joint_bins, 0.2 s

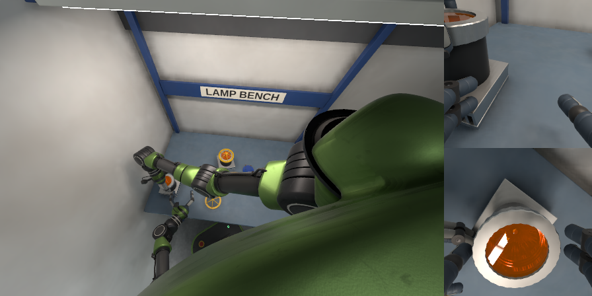R joints -35 34 51 20 -114 36, 506 113 118, 9 1 -100, 100 4 9, 98, tips 0 -58 145, 12 57 146, -12 57 146. L joints -6 -22 80 92 -56 -17, 413 55 54, 87 -38 -32, -41 -91 -4, 86, tips 0 52 146, 12 -51 146, -12 -51 146. Torso joints 781. Base. Camera 92 -32 953, 46 -26 -85, -49 -87 0

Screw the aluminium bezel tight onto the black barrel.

128 128 128 128 128 128 198 128 128 128 128 128 128 128 128 128 128 128 128 128 128 128 144 128 128 128 128 128 128 128 127 129 128 128 128 128
